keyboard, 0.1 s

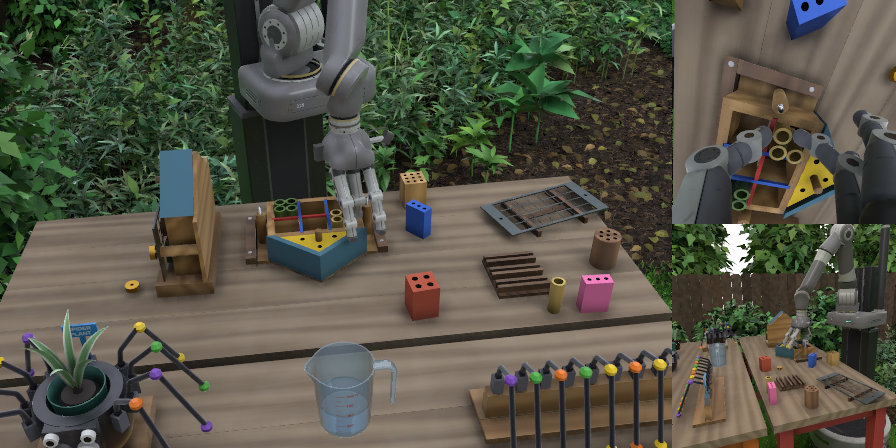R -2 777 1218, 2 100 -5, 35 -6 -94, 26, tips 0 -27 175, 30 95 177, 0 22 177, -30 95 176. Base. Camera 863, -2 56 83, 100 4 0

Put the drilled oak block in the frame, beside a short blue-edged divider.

> r2 z10 thumb 0 -5 0 index 0 6 -3 middle 0 5 1 ring 0 7 -4
